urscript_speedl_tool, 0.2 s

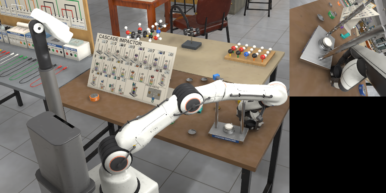R 444 1058 1422, 21 96 20, -69 0 72, 29, tips 21 31 176, 22 102 178, 9 62 94, -14 57 84, -30 58 76. Base. Camera 1083, -4 52 85, 100 7 0

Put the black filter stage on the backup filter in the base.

speedl(in_tool([-0.027, 0.000, -0.085, 0.00, 0.00, 0.00]), a=5)
rq_move(228)
set_thumb([0.000, 0.000, 0.000])
set_index([0.000, 0.000, 0.000])
set_middle([0.000, 0.006, -0.012])
set_ring([-0.005, 0.002, -0.005])
set_little([-0.002, 0.005, -0.014])
set_base([0.000, 0.000, 0.00])
